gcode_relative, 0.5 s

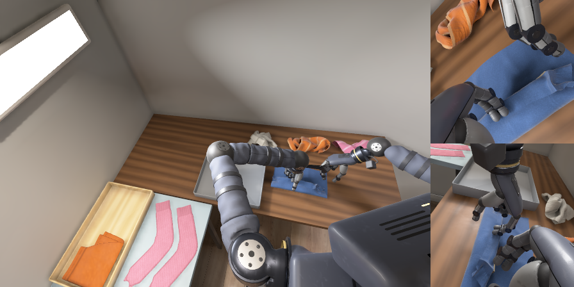R 494 -65 92, -36 11 -93, 29 96 0, 24, tips 15 28 124, 24 66 125, 7 67 125, -10 41 66, -21 39 59. L 469 74 41, -41 5 -91, -90 11 41, 43, tips 15 -18 124, 23 -76 124, 6 -77 124, -10 -41 66, -21 -40 59. Base. Camera -27 213 972, 58 24 -78, 21 -97 -14

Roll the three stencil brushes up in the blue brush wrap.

T1 G91 G1 X0.0 Y0.0 Z0.0 A0.0 B0.0 C0.0 S23.6
T2 G91 G1 X8.1 Y-0.6 Z-0.1 A0.0 B0.0 C0.0 S66.4
T2 M100 (thumb) -0.1 4.4 0.0
T2 M100 (index) 1.1 -7.6 -0.4
T2 M100 (middle) -0.1 -6.1 0.3
